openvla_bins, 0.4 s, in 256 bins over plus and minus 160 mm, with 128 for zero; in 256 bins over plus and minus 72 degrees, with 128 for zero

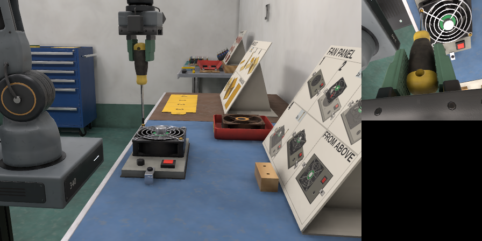R -96 -159 821, -1 97 24, 97 6 -22, 31. Base. Camera 288, 1 -97 -25

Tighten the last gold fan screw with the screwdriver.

128 133 129 128 128 128 59 128 128 128
